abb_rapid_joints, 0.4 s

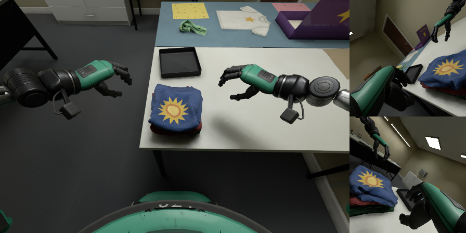R joints 32 83 -48 122 126 -13 -56, 461 -177 932, 33 40 -85, 56 64 52, 43, tips 15 18 124, 21 77 126, 4 76 125, -13 76 122, -28 79 109. L joints 20 81 -30 131 63 -21 11, 455 165 950, 33 -29 -90, -67 59 -44, 31, tips 15 -24 124, 21 -70 125, 4 -70 125, -12 -70 121, -28 -72 109. Torso joints 259. Base. Head 0 51. Camera 121 0 1298, 54 0 -84, 0 -100 0
T_ROB_R: MoveAbsJ [32.4,82.6,-47.8,122.0,126.1,-12.7,-56.1], vmax, fine, tool0;
T_ROB_R: g_MoveTo 43.4;
T_ROB_R: Set_thumb [15.2,18.1,124.0];
T_ROB_R: Set_index [20.6,76.5,125.5];
T_ROB_R: Set_middle [4.0,76.4,124.9];
T_ROB_R: Set_ring [-12.6,76.2,121.9];
T_ROB_R: Set_little [-27.6,78.7,108.8];
T_ROB_L: MoveAbsJ [19.9,80.5,-30.3,130.7,62.7,-20.7,10.6], vmax, fine, tool0;
T_ROB_L: g_MoveTo 31.0;
T_ROB_L: Set_thumb [15.1,-23.7,123.9];
T_ROB_L: Set_index [20.8,-69.8,125.4];
T_ROB_L: Set_middle [4.2,-69.6,125.0];
T_ROB_L: Set_ring [-12.1,-70.3,121.2];
T_ROB_L: Set_little [-27.8,-72.0,109.4];
Set_torso [258.9];
Set_base [0.0,0.0,0.0];
Set_head [0.0,51.1];

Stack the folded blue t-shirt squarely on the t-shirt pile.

T_ROB_R: MoveAbsJ [21.3,75.8,-38.3,113.5,153.7,-22.3,-91.2], vmax, fine, tool0;
T_ROB_R: g_MoveTo 43.5;
T_ROB_R: Set_thumb [15.3,17.9,124.0];
T_ROB_R: Set_index [20.6,76.4,124.7];
T_ROB_R: Set_middle [4.1,76.4,124.8];
T_ROB_R: Set_ring [-12.6,76.2,121.8];
T_ROB_R: Set_little [-27.6,78.9,108.7];
T_ROB_L: MoveAbsJ [19.9,80.6,-30.3,130.8,62.7,-20.7,10.6], vmax, fine, tool0;
T_ROB_L: g_MoveTo 31.1;
T_ROB_L: Set_thumb [15.2,-23.5,123.9];
T_ROB_L: Set_index [20.8,-69.9,125.3];
T_ROB_L: Set_middle [4.3,-69.7,125.0];
T_ROB_L: Set_ring [-12.1,-70.4,121.1];
T_ROB_L: Set_little [-27.7,-72.1,109.4];
Set_head [0.0,51.0];
